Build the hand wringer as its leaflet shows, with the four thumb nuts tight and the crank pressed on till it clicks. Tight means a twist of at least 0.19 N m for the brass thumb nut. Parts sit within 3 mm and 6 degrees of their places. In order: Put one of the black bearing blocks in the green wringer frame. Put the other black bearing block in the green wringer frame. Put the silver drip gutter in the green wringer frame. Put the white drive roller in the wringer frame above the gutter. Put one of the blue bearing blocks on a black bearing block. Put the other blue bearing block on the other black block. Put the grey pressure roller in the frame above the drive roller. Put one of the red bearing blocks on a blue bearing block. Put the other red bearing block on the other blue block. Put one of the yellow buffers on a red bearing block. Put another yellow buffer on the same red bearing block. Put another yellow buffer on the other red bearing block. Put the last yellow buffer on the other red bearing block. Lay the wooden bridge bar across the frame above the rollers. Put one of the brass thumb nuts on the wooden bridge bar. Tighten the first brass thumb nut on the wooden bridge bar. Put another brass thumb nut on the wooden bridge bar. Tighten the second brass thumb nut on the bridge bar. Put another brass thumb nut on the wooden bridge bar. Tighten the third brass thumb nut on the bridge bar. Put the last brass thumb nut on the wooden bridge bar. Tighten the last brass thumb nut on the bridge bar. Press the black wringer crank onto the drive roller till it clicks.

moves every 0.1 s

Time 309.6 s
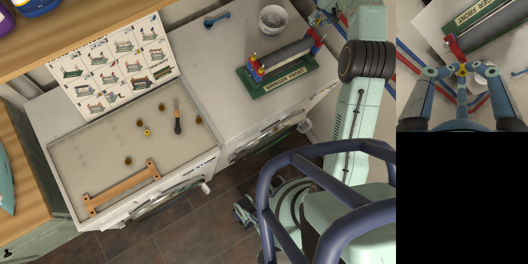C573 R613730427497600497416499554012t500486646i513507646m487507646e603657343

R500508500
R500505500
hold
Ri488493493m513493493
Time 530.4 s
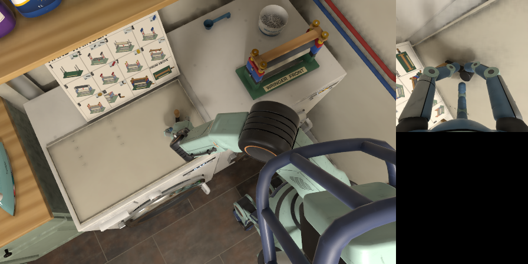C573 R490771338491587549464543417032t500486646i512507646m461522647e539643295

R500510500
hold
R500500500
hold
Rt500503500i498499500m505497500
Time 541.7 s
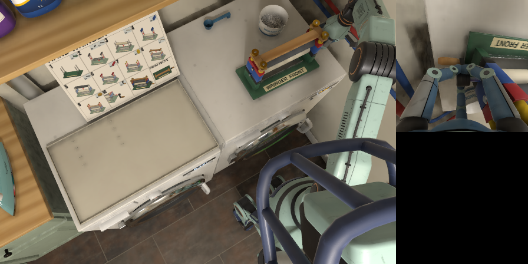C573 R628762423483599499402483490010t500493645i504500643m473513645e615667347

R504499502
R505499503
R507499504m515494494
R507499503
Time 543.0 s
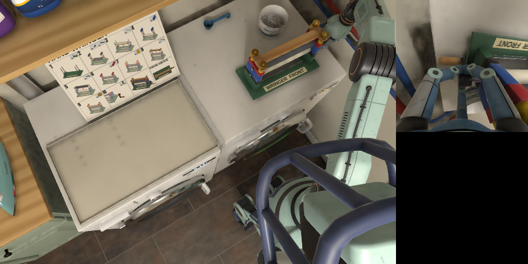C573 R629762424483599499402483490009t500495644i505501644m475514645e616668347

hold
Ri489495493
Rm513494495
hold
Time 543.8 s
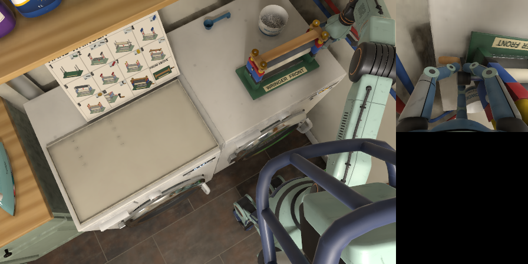C573 R629762424483599499402483490023t500486647i509506646m470516646e616668347

Rt500499500i504503501m495503500
Rt500501500i502501501m493504501
Ri501499500m492505501
Rm493505501
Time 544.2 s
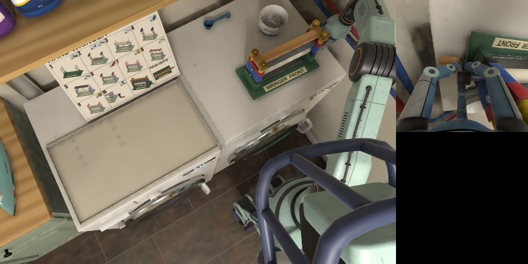C573 R629762424483599499402483490031t500486647i512507647m462521646e616668347

hold
hold
hold
R502486499
R505471499
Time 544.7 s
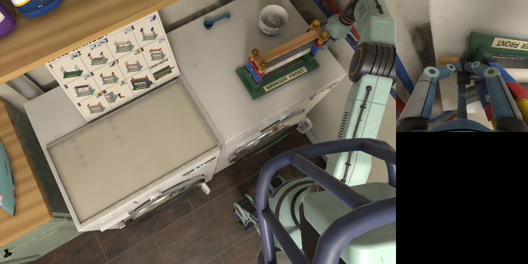C573 R629761424483599499402483490033t500486647i512507646m459523647e616667347

R507459497
R507456493
R508452490
R507453488
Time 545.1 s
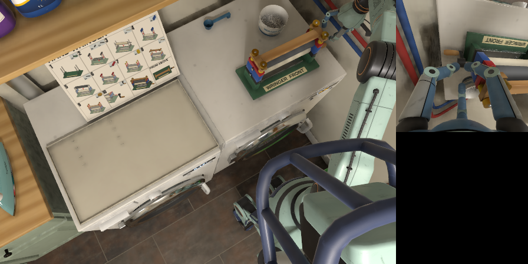C573 R633741421483599499402483490033t500486647i512507646m459523647e616658342

R507454486
R507457487
R505463489
R504473492
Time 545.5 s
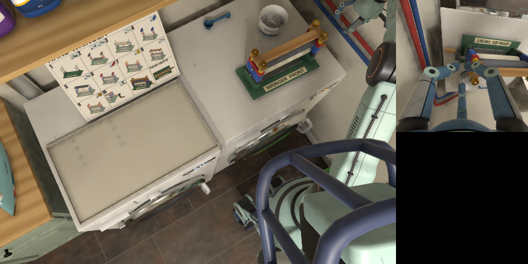C573 R635722416483599499402483490033t500486647i512507646m459523647e616650335

R502486496
R501495499
hold
hold
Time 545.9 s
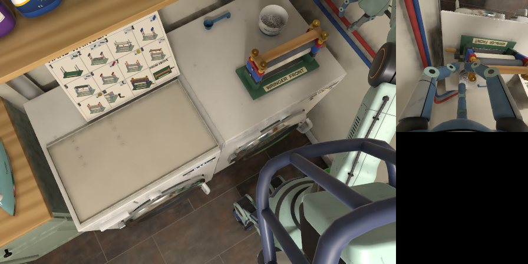C573 R636718415483599499402483490033t500486647i512507646m459523647e616649334

hold
hold
hold
hold
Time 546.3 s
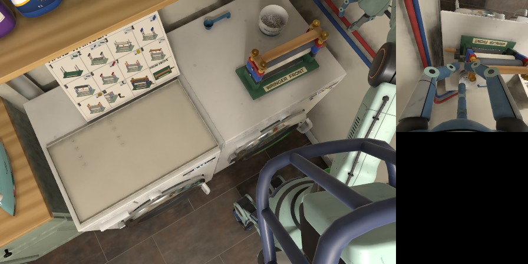C573 R636718415483599499402483490033t500486647i512507646m459523647e616649334

hold
hold
hold
hold
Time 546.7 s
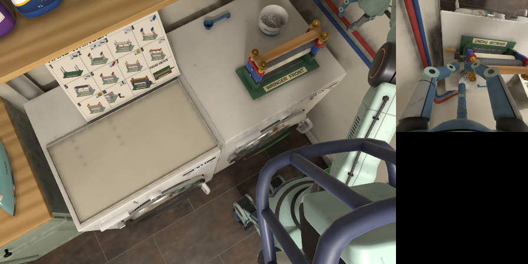C573 R636718415483599499402483490033t500486647i512507646m459523647e616649334

done
